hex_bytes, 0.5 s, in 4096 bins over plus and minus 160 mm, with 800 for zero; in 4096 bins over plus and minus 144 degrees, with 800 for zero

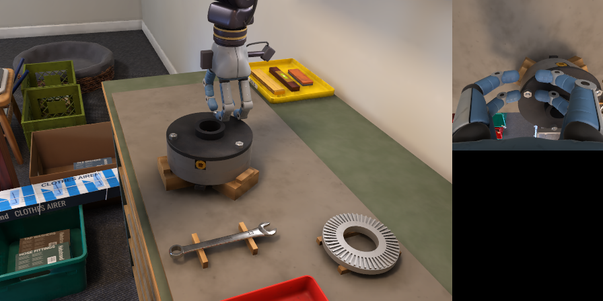R 15 383 696, -1 100 0, 35 0 -93, 22, tips 18 -19 131, 18 19 130, -18 19 130, -18 -19 131. Base. Camera 483, 2 56 83, 100 -4 0

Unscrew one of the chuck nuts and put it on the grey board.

7F67F87E680480280CEE780085980080079C7FA80079D7FB80086E7FF800800800
